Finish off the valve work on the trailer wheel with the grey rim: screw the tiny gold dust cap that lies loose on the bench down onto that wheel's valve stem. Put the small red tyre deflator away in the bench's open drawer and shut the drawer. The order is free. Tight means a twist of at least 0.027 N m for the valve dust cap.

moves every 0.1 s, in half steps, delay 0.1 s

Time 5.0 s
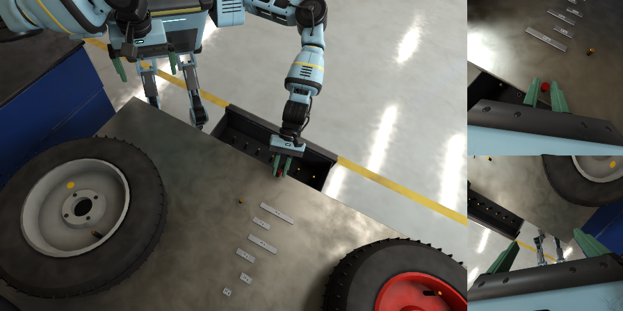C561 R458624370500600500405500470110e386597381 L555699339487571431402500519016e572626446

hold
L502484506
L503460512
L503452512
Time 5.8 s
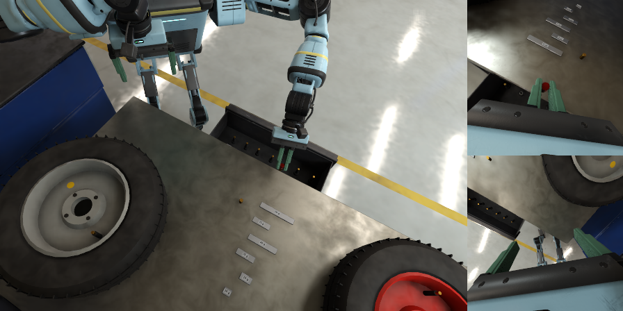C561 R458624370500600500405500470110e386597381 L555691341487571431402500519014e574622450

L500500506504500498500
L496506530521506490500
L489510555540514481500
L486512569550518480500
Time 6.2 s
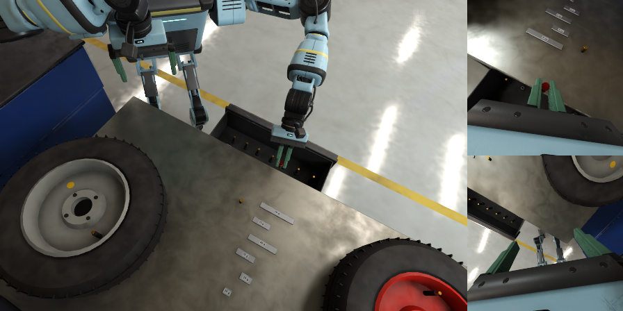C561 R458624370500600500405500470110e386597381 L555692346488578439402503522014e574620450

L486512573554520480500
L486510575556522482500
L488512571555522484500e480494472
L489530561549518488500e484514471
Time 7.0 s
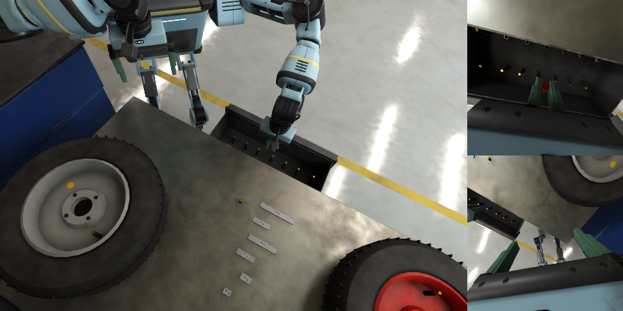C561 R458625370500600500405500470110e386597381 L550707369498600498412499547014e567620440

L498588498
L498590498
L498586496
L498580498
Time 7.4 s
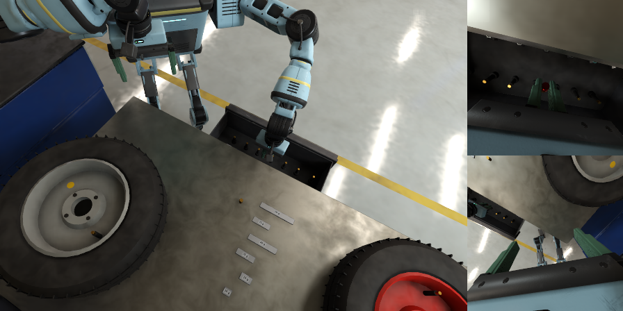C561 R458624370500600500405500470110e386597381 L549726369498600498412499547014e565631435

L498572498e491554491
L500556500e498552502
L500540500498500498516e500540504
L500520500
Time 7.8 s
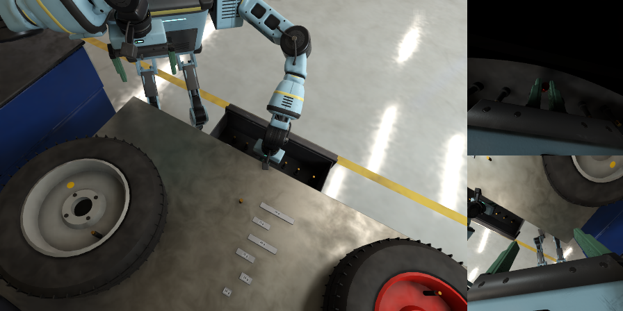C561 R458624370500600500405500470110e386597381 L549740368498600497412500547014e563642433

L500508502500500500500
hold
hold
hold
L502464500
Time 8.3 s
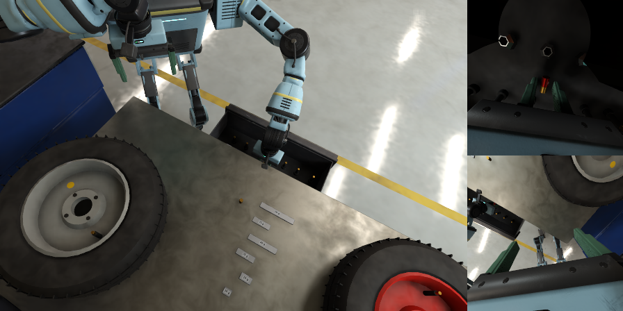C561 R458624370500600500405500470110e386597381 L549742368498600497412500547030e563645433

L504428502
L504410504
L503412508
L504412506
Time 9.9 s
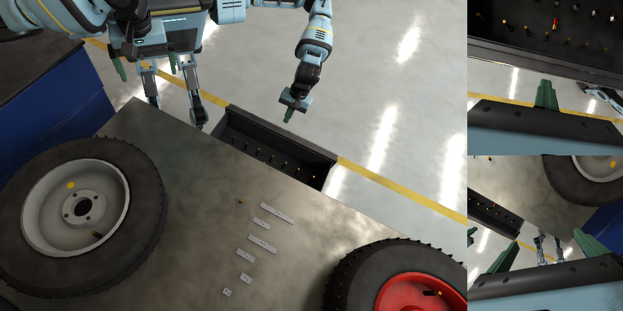C561 R458624371500600500405500470110e386597381 L569712405488597478412500547000e586632489

L500546500e499510482
L491524485e500496474
L484508471
L479500458
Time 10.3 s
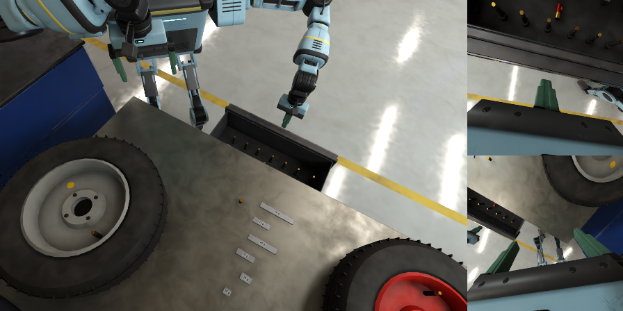C561 R458624370500600500405500470110e386597381 L570722406488597477412500547000e586634487

L474500450
L467498435
L462498427
L460498423
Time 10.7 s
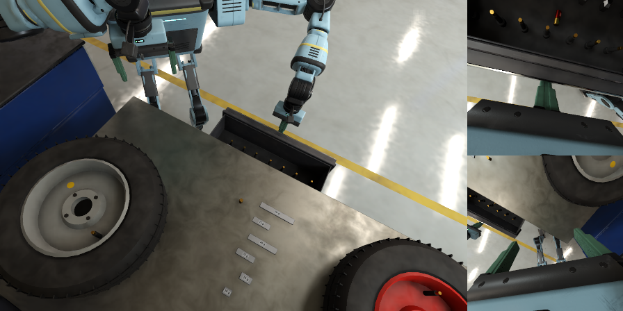C561 R458624371500600500405500470110e386597381 L564722396488597478411500546000e584632474

L462498425
L462498425
L462498425498500502500
L460498423
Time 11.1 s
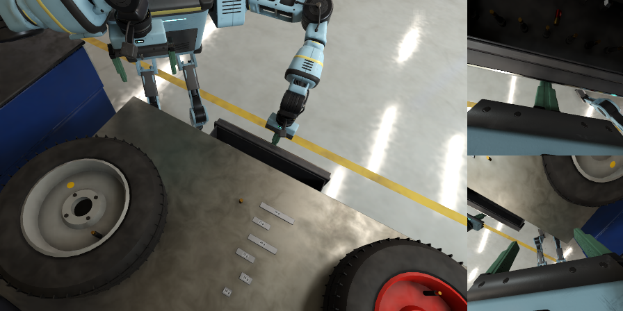C561 R458624370500600500405500470110e386597381 L556722381488597478411500546000e579631458

L462496425e469512441
L467496435
L472496446
L479496458
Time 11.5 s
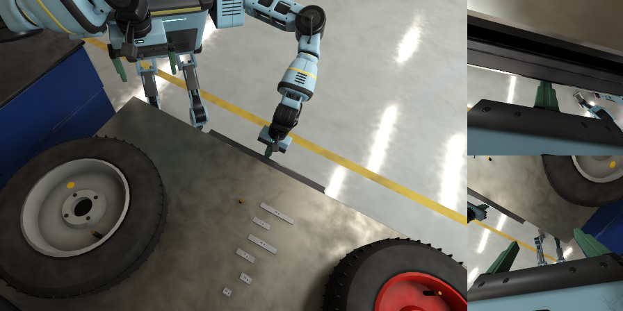C561 R458624370500600500405500470110e386597381 L549722366488597478412499547000e573634445

L484498469
L488498475
L490498477
L493498485
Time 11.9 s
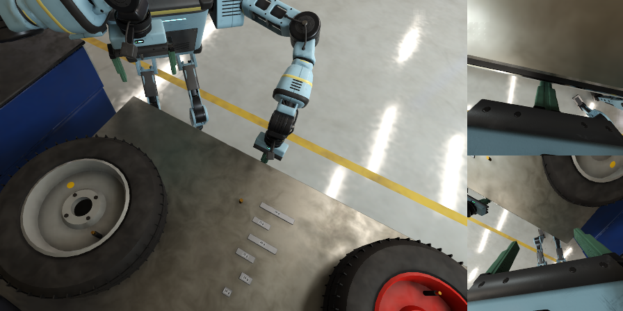C561 R458624370500600500405500470110e386597380 L545722359488597478412500547000e568635439

hold
hold
hold
L507488513
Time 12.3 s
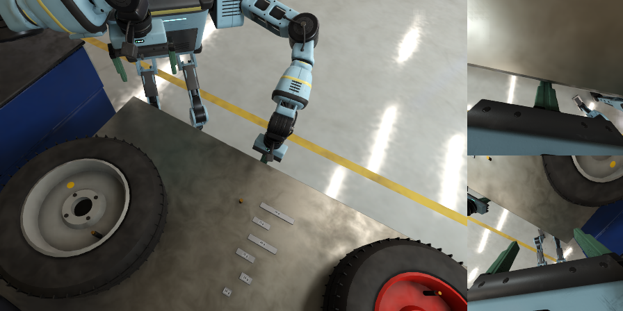C561 R458624370500600500405500470110e386597380 L545722358488597478412500547000e567635438

L518474532498500500510
L524458544498500500509
L519442538500500500528
L512422521
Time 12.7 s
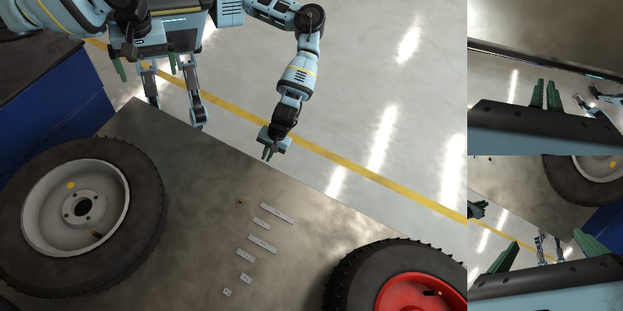C561 R458624370500600500405500470110e386597380 L548715365488597477412500547009e572631444

L504412506500500500520
L500424500
L500448500
L500474500
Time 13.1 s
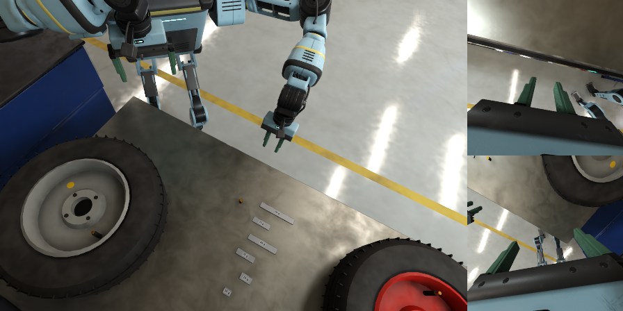C561 R458624370500600500405500470110e386597380 L549699367488596476412501547036e575623450

hold
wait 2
R502500500
R506502504502502498500
R515508511508504495500
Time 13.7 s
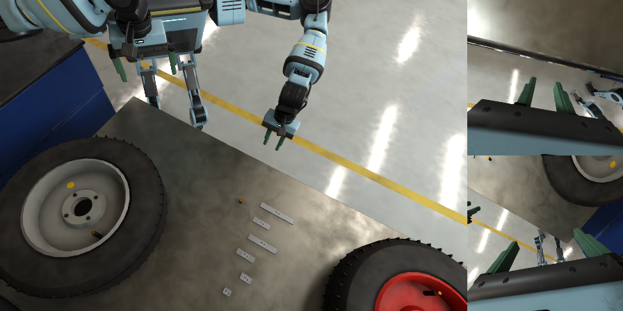C561 R458624370500600500405500470110e386597380 L549697367488597477412500547036e575621451

R527512518515506489500
R536516525521510486500
R547516534528512482500e509522491
R557516543536516479500e511526489
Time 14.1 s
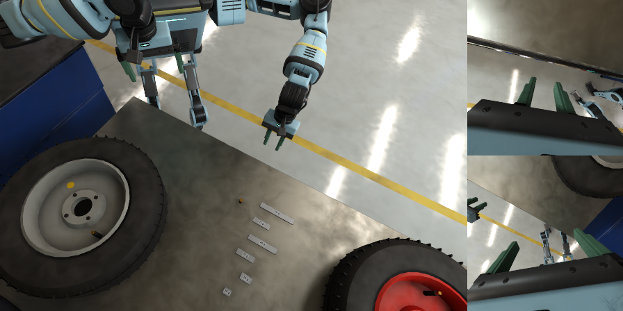C561 R464627374508599510404510475110e388600379 L549697367488597477412500547036e575621451

R564510551544522477500e515534485
R570504558554526478500e517542483
R575494560562530479500e519548484
R580480559572534482500e521556484
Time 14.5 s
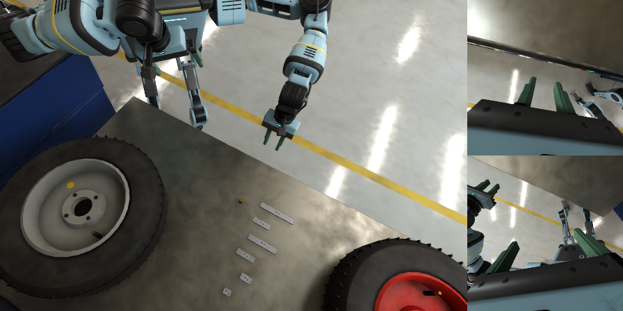C561 R477629385526589537405530497110e391607376 L549697367488597477412500547036e575621451

R582464555582536485500e521560486
R579450543591538489500e517564487
R578438524601540496500
R574428502610540503500
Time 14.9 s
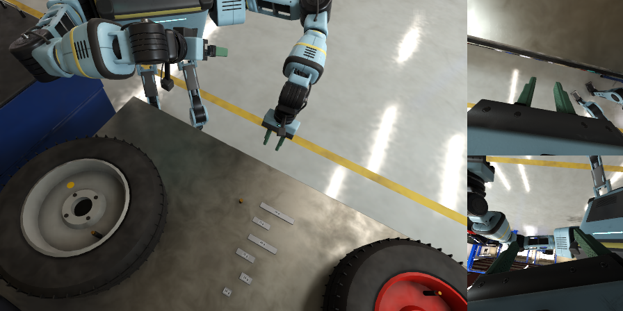C561 R494622396549552570413528540110e396619373 L549697367488597477412500547036e575622451

R570424474620538510500
R565430441627534514500e516582499
R559444411633528519500e518580503
R556470384639522523500e517582507
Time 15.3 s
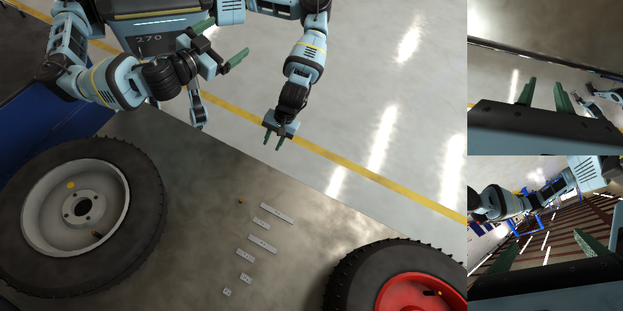C561 R509606391569492572429474565110e400635372 L549697367488597477412500547036e575622451

R555508372632518527500e513574511
R557546370624518534500e509554509
R556566382607518537500e507530507
R551580386599520538500e506514504
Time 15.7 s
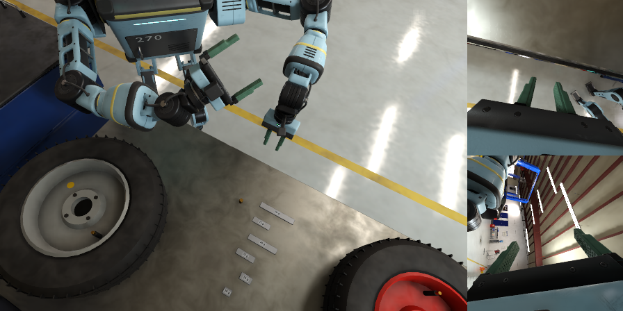C561 R521607366584455531449416518110e404649374 L549697366488597477412500547036e575621451

R541588393593522536500
R528602398589522535500
R520612407588524533500
R509614418584526531500
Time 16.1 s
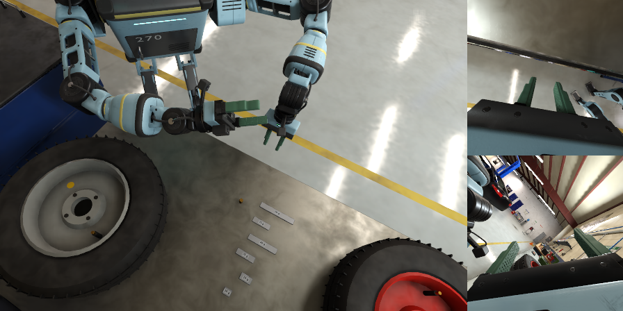C561 R530626343596472490471413459110e405651375 L549697367488597477412500547036e575621451

R497620434580528529500
R486618445574528526500
R479616456570528526500
R475608464564528523500e506496500
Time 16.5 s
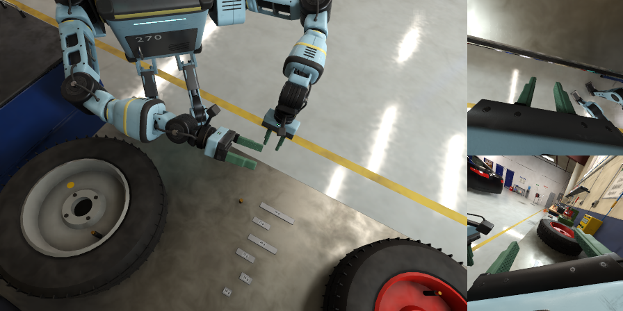C561 R530651328593506464473445421110e406651375 L549697367488597477412500547036e575621451

R472600476557528521500e506496500
R467592483551528520500e504498500
R467580491545526518500e502498500
R470568498539522515500e502500502
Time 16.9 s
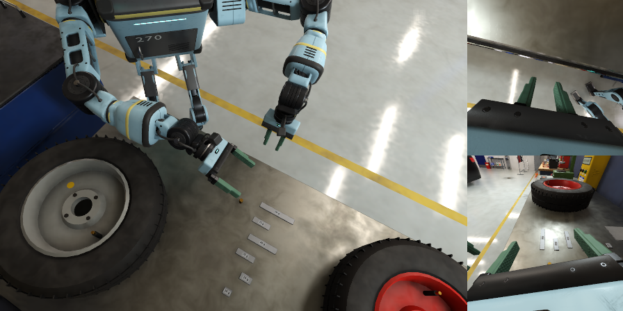C561 R524673322581538455461478411110e407650375 L549697367488597477412500547036e575622451

R472556498531518513500e504498500
R476548500525516510500e502496500
R480536500519514510500
R486522503513510507500
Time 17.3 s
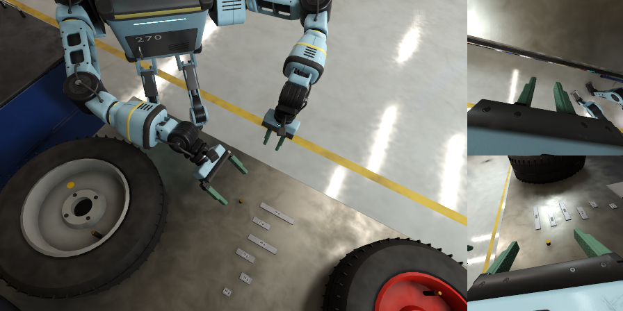C561 R517686322570556456449496414110e407650375 L549697367488597477412500547036e575622451

R492512503508504503500
hold
hold
R500500498500500502500
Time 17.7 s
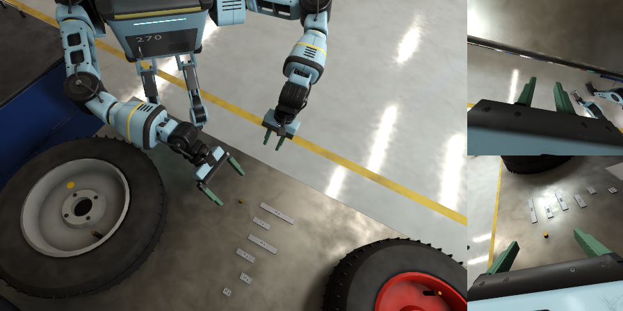C561 R515689322566561457446500416110e407650375 L549697367488597477412500547036e575621451

hold
R504504498500500500460
R521530490500500500460
R538558479500500500460
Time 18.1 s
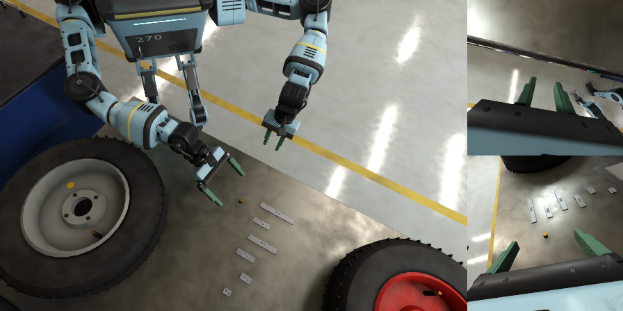C561 R516690322566562457446500416109e408650375 L549697367488597477412500547036e575621451

R542564477500500500460
R536550479500502500460
R519526488500502500468
R506510497
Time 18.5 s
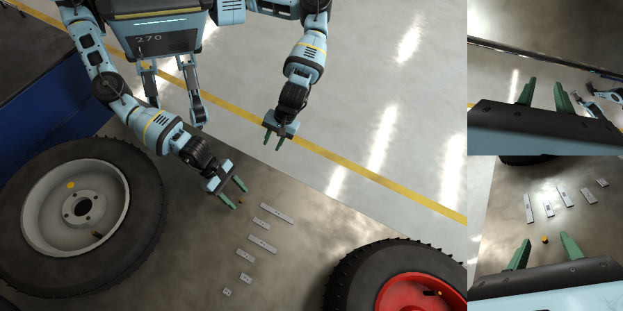C561 R523701317566562457445500416052e424656384 L549697366488597477412500547036e575621451

R500500496498500500500
R500500498498500500475
hold
hold
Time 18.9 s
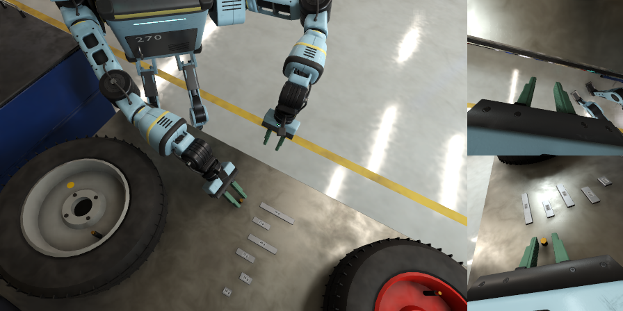C561 R524703317566562457445500416020e426656385 L549697367488597477412500547036e575621451

hold
R498496502
R494474505500500500497
R487454509
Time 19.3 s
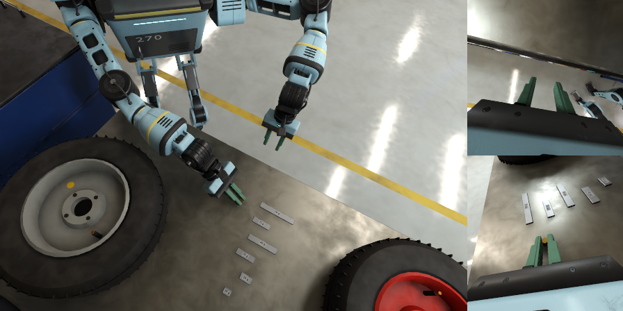C561 R524702317566562457445500416011e426656385 L549697367488597477412500547036e575621451

R487458507
R492476505
hold
hold
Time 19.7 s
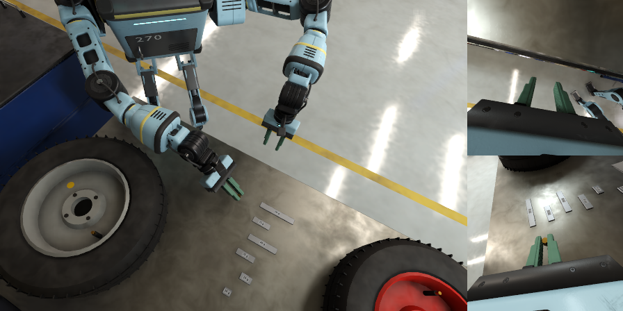C561 R522695318566562456445499416011e419653380 L549697367488597477412500547036e575621451

R500500500
hold
R496494500e492490495
R471468490e464478479
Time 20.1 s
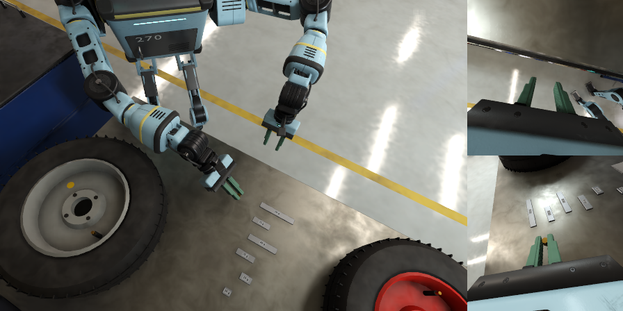C561 R522694318566562457445500416011e418653380 L549697367488597477412500547036e575621451

R443440479e434468467
R428426472e423464466
R428424474e426464472
R426426474e426464478
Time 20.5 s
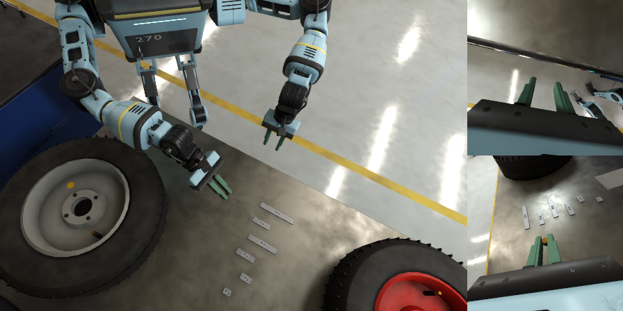C561 R510682314566562456445499416011e407647374 L549697367488597477412500547036e575621451

R424428474
R420434471
R418442469
R412454467
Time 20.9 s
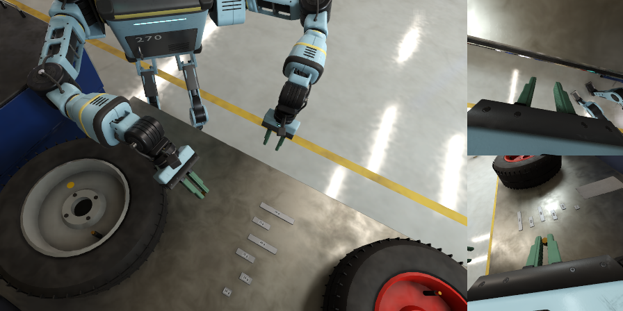C561 R493667308566562456445499416011e392640371 L549697367488597477412500547036e575622451

R406464466
R403478464e432494500
R403490464e433498505
R401496464e435504507
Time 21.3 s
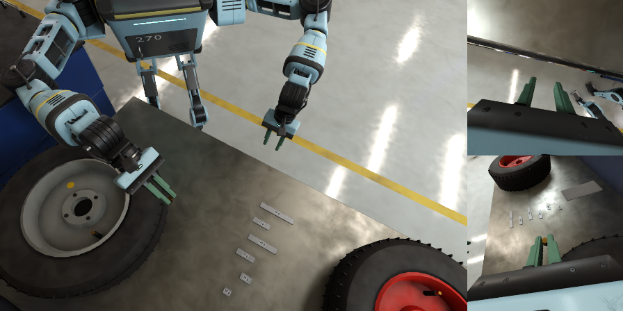C561 R473661301566562457445499416011e377638370 L549697367488597477412500547036e575621451

R401500464e439506509
R399502464
R399500464
R401500464
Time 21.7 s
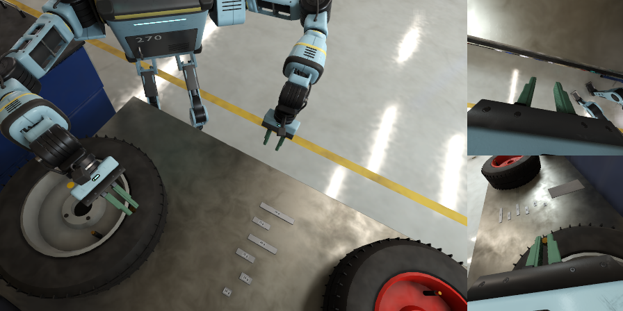C561 R451660293566562457445500416011e364639372 L549697367488597477412500547036e575622451

R403500464
R403504462e469504512
R413506463e479498508
R450512472
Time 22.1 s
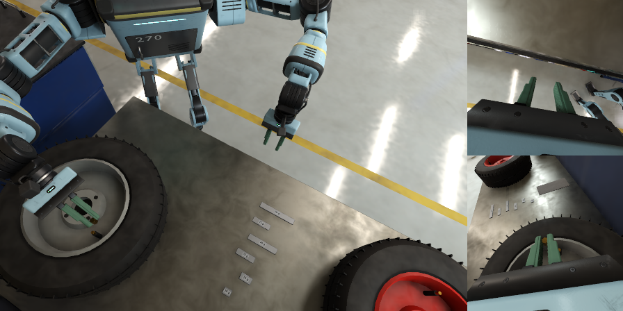C561 R430661285566562457446500416011e356641374 L549697367488597477412500547036e575622451

R491518483
R509512491
R504504496
hold
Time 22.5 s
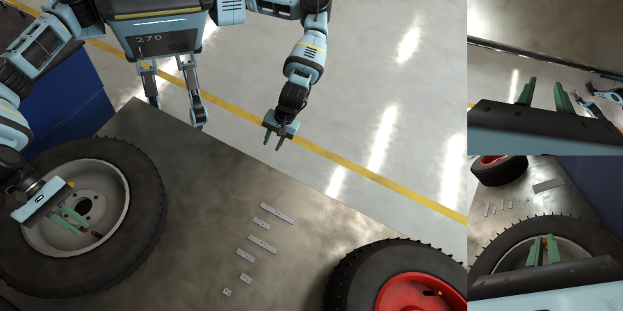C561 R427663282566562457446500416011e356641374 L549697366488597477412500547036e575622451

hold
R504512500
R506524500
R506528502
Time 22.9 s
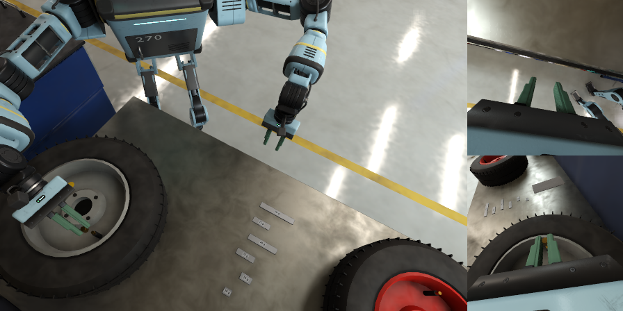C561 R427665282566562457446500416011e356642374 L549697367488597477412500547036e575621451

R504522502
R502516500
R500512500
R500510500
